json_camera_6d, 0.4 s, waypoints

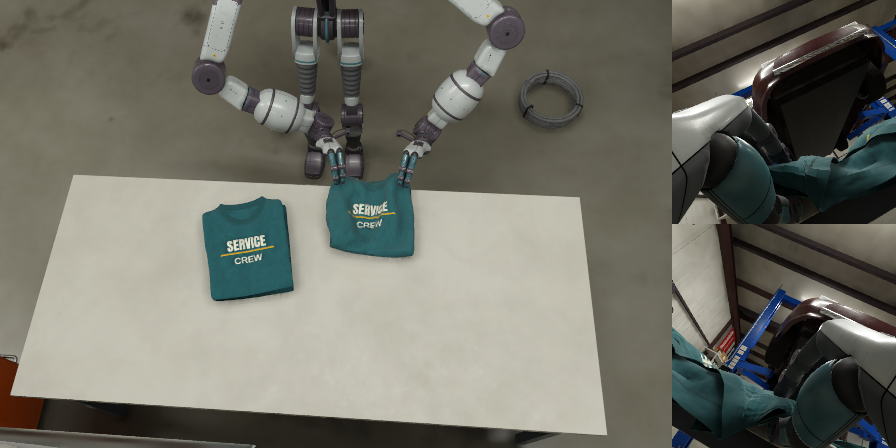R 13 -158 2082, 19 98 -5, 5 -6 -100, 24, tips 21 34 154, 30 77 155, 6 80 155. L 236 -148 2064, -28 96 -2, 16 7 99, 28, tips 21 -31 153, 30 -80 155, 6 -79 155. Base. Camera 2638, -3 -42 -91
{"right": {"position": [0.013, -0.158, 2.082], "rotation": [0.980, -0.191, 0.059, 0.049, -0.057, -0.997], "gripper": 0.024, "thumb": [0.021, 0.034, 0.154], "index": [0.030, 0.077, 0.155], "middle": [0.006, 0.080, 0.155]}, "left": {"position": [0.236, -0.148, 2.064], "rotation": [-0.946, -0.275, 0.169, 0.157, 0.067, 0.985], "gripper": 0.028, "thumb": [0.021, -0.031, 0.153], "index": [0.030, -0.080, 0.155], "middle": [0.006, -0.079, 0.155]}, "base": [0.000, 0.000, 0.000]}

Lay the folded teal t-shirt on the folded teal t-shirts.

{"right": {"position": [0.012, -0.158, 2.088], "rotation": [0.980, -0.191, 0.060, 0.050, -0.057, -0.997], "gripper": 0.006, "thumb": [0.022, 0.043, 0.154], "index": [0.030, 0.066, 0.155], "middle": [0.006, 0.070, 0.155]}, "left": {"position": [0.237, -0.147, 2.071], "rotation": [-0.947, -0.275, 0.169, 0.157, 0.067, 0.985], "gripper": 0.013, "thumb": [0.022, -0.039, 0.153], "index": [0.030, -0.072, 0.155], "middle": [0.006, -0.071, 0.155]}, "base": [0.000, 0.000, 0.000]}
